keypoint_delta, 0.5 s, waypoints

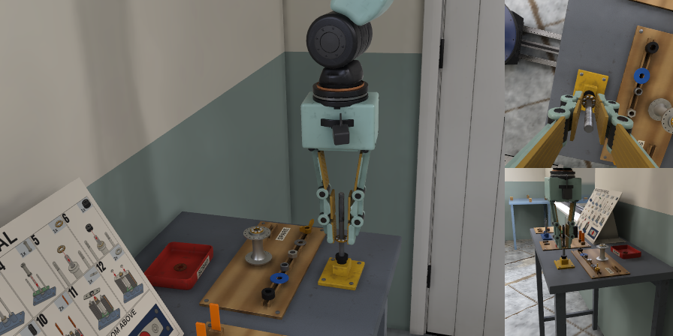R 129 515 969, 0 100 0, -97 0 26, 22. Camera 612, -2 37 93, 100 6 0

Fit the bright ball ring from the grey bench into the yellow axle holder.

R501531500492500501504499498
